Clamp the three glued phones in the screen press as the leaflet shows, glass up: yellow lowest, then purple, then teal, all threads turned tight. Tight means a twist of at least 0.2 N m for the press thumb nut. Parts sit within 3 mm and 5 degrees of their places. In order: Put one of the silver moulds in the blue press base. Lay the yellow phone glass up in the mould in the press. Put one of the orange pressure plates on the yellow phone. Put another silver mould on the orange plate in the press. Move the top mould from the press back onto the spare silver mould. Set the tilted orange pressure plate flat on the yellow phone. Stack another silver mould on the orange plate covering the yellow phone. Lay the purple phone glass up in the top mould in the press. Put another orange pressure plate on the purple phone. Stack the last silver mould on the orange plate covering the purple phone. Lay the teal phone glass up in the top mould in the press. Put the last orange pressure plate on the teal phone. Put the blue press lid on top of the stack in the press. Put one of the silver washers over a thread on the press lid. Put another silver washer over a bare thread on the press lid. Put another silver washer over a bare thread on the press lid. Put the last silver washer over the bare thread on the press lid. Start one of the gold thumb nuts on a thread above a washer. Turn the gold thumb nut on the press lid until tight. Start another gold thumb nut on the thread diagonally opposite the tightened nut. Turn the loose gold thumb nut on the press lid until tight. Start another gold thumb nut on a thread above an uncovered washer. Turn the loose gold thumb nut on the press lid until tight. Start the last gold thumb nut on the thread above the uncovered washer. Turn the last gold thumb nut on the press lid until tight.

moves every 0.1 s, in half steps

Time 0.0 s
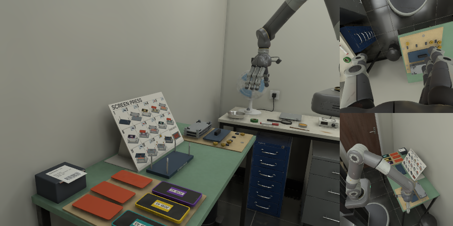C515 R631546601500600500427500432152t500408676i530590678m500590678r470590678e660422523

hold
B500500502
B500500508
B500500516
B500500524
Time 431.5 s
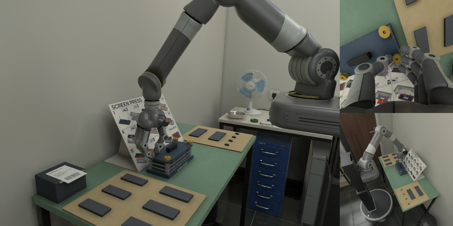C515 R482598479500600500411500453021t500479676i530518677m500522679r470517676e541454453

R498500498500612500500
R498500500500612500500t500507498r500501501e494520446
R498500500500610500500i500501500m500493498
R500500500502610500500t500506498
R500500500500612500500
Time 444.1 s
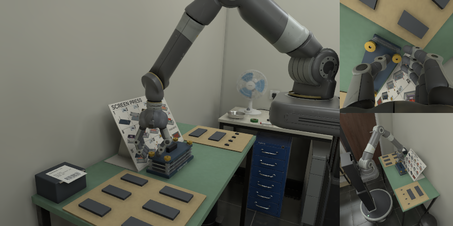C515 R482599479495600501400495502029t500473676i530525678m500525678r470525678e542455447

R500500498
hold
hold
hold
Rt500509500i500492500m500492500r500492500
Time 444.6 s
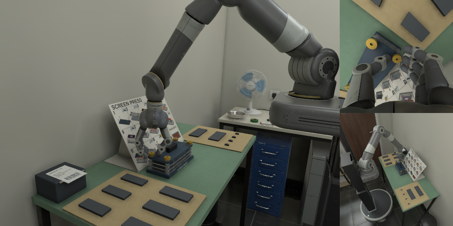C515 R482599479495600500400495497029t500473676i530525678m500525678r470525678e542454448

Rt500512500i500488500m500488500r500488500
Rt500505500i500497500m500496500r500497500
Rt500503497i500502499m500499498r500501499
Rt500511493i500500497m500494496r500499497
Rt500519490i500493496m500489495r500493496
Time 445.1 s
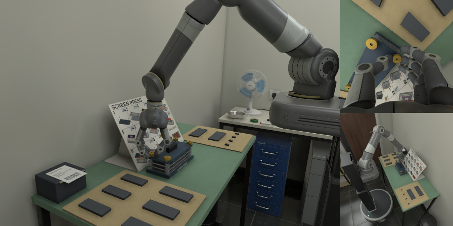C515 R482599479495600500400495497020t500479675i530519677m500523678r470518677e542454448

R500500500500512500500
R498498500500536500500t500518493i500494499m500486496r500494499
R496498499500558500500t500516494m500485496
R496498499500572500500i500498500m500484496e497520450
R496498499500578500500t500517493i500498500m500483495r500498500
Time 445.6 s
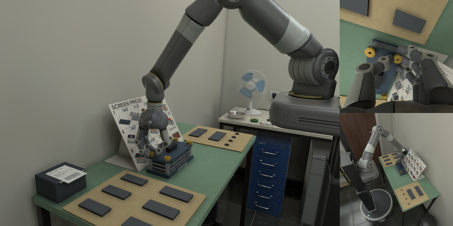C515 R483599478496600501407496536018t500482674i530511674m500524678r470510675e541457441

R494498501500582500500i500497500m500482495
R496498501500582500500r500498500
R496498501502582500500t500518493
R496500503502582500500m500481494r500498500
R496500503500582500500i500499500m500480494e496538456
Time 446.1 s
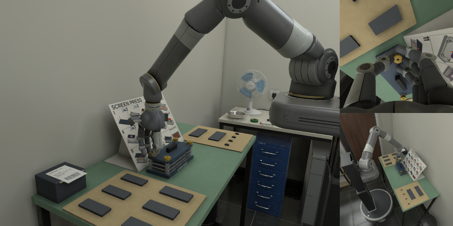C515 R482599478498600504452495588018t500483675i530508674m500524679r470508675e541464428

R497498505500580500500
R497498505500580500500
R499500504500582500500t500519492i500498499m500479493r500499499
R499500504500582500500
R501500504500582500500e496542470
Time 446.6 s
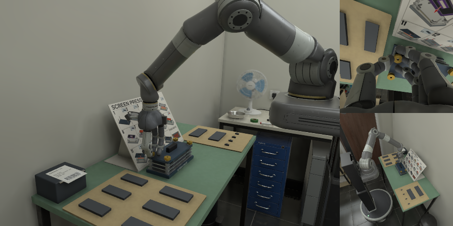C515 R481599478502600504535496594018t500483675i530506674m500524679r470506674e540474419

R501500504500582500500
R501500504500582500500t500517492i500500501
R503500504500582500500
R503500504500582500500
R503500504500584500500
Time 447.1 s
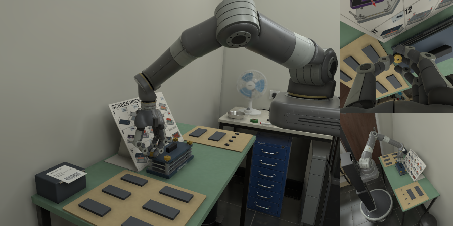C515 R481599478504600502591495542018t500483675i530506675m500524679r470506674e539485413

R505500503500584500500t500516493i500501500r500501501e498538484
R505500503500582500500
R505500503500582500500m500480493
R505500503500584500500
R504500501500584500500e500534488
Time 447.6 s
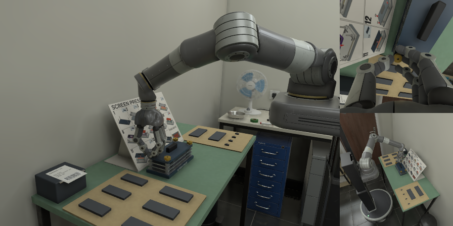C515 R481599479504600499594496465019t500482675i530507675m500524679r470507674e538494410

R506500501500584500500
R507500503500578500500
R509500505500568500500e501530492
R511500504500548498500e501522494
R510500503500524498500e501510496
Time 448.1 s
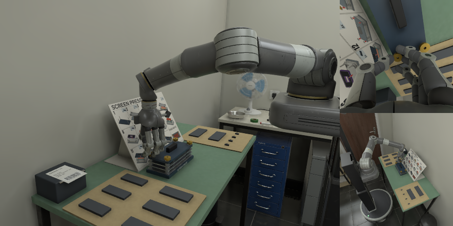C515 R481599479503600497555496416018t500482675i530507675m500523679r470507674e538501408

Re501506496
hold
hold
hold
R502498500500500500500
hold
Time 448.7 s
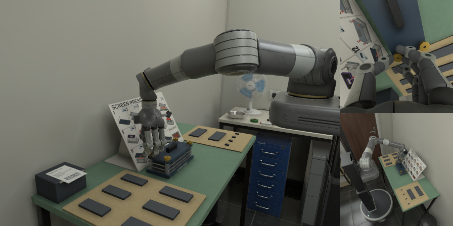C515 R481599479503600497553496415018t500482675i530507675m500524679r470507674e538502407

hold
hold
R500500500500500500500
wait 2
Rt500515494m500479493
R502498500t500511496m500485495
R506500499500502500500t500503499m500496499
R508500499t500499500i500501500m500501500r500501500
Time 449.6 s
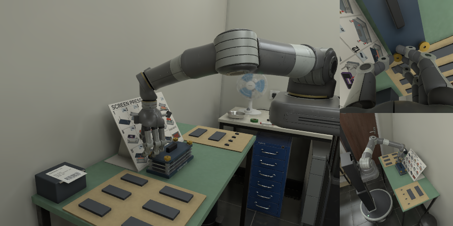C515 R481599479502600497553496415020t500481676i530507675m500524679r470507674e538502407

R506500499500502500500t500498500i500503500m500503500r500503500
Rt500498499i500504500m500504500r500504500
Rt500497500i500506501m500505500r500506501
R502500500t500487499i500518502m500511499r500518502
Rt500483500i500520503m500509499r500520503
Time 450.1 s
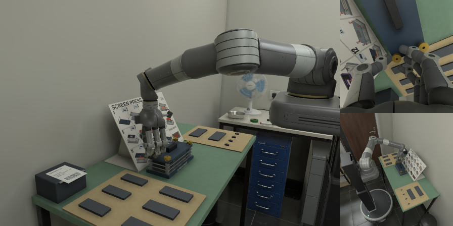C515 R481599479502600497552496415037t500473676i530519676m500533679r470519676e539502407

Rt500488500i500517502m500504499r500517502
Rt500495500m500499499
Ri500504501m500498500r500505501
hold
hold
Rm500499500
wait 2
R500498500
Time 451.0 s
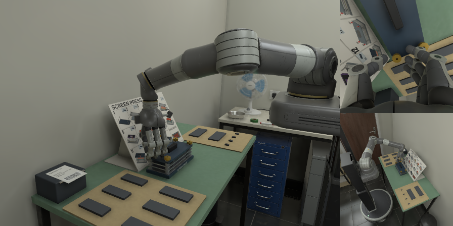C515 R481599479502600497552496415046t500464676i530533678m500533678r470533678e539502407

hold
R500492500
R502476500
R508460497
R521444489
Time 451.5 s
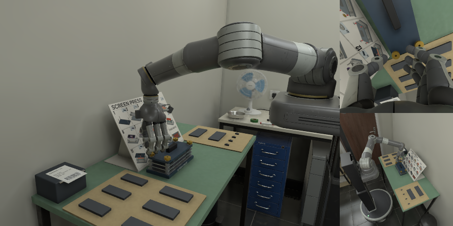C515 R483592479502600497552496415046t500464676i530533678m500533678r470533678e540498406

R535436479
R554444468
R567462462
R571476459
R565484462e548482457
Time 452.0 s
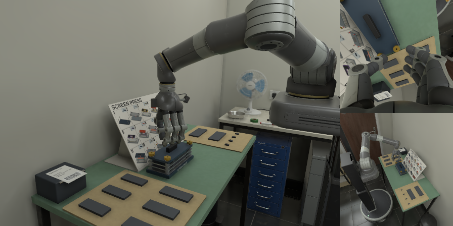C515 R499580469501600497552496415046t500464676i530533678m500533678r470533678e552486395

R551490472
R534494481
R517498489
hold
hold
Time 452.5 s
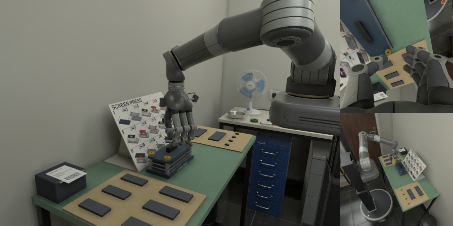C515 R505579465502600497552496415046t500464676i530533678m500533678r470533678e558484389

R500500502
hold
hold
hold
hold
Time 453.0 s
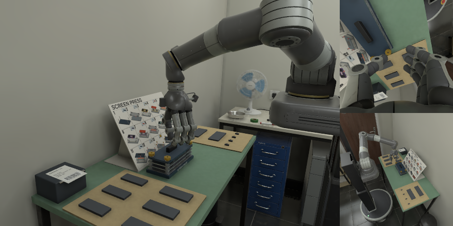C515 R505579466502600497552496415046t500464676i530533678m500533678r470533678e558484390

hold
hold
hold
hold
hold
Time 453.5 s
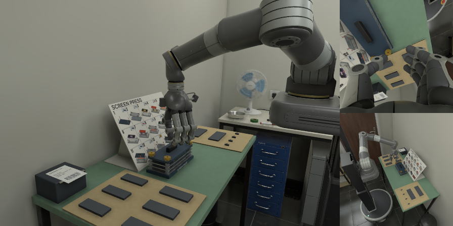C515 R505579466502600497552496415046t500464676i530533678m500533678r470533678e558484390

done
